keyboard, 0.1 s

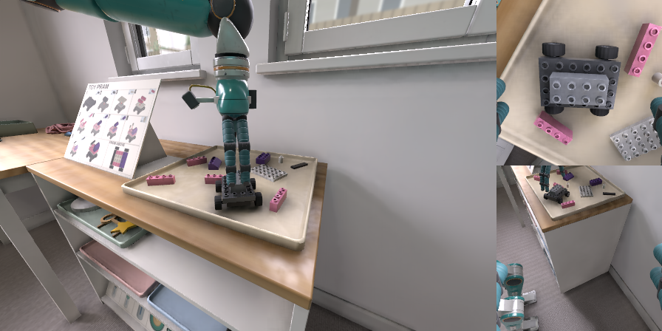R 402 -83 -71, -51 52 68, 78 -5 62, 126, tips 0 -75 146, 12 74 147, -12 74 147. L -28 118 315, 0 100 0, -16 0 99, 126, tips 0 74 146, 12 -73 147, -12 -73 147. Base. Head 38 22. Camera 211, 0 37 93, 100 0 0

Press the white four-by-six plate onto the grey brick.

-
